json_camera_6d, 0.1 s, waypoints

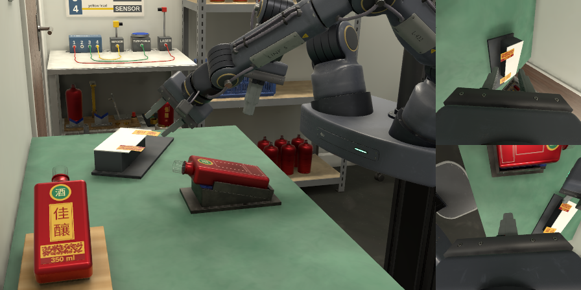R 71 -82 1248, -25 94 25, -93 -17 -32, 0. L -130 -50 1204, -65 47 60, -65 -75 -12, 43. Base. Camera 1291, 2 -95 -32
{"right": {"position": [0.071, -0.082, 1.248], "rotation": [0.260, 0.310, -0.914, -0.932, -0.165, -0.321], "gripper": 0.000}, "left": {"position": [-0.130, -0.050, 1.204], "rotation": [-0.388, 0.472, -0.791, -0.655, -0.746, -0.124], "gripper": 0.043}, "base": [0.000, 0.000, 0.000]}

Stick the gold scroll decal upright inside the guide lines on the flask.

{"right": {"position": [0.071, -0.082, 1.248], "rotation": [0.260, 0.310, -0.914, -0.932, -0.165, -0.321], "gripper": 0.000}, "left": {"position": [-0.129, -0.050, 1.203], "rotation": [-0.385, 0.470, -0.794, -0.657, -0.744, -0.122], "gripper": 0.043}, "base": [0.001, 0.000, 0.000]}
